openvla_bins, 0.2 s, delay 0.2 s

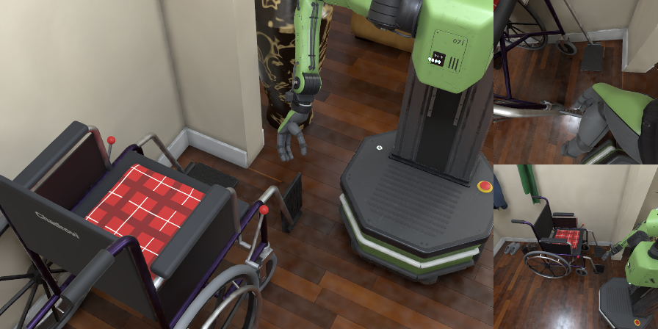R 145 -31 1891, 20 98 -8, -60 19 78, 74, tips 15 2 124, 21 91 125, 5 91 125, -13 91 122. Camera 1887, -6 -63 -77

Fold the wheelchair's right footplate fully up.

done
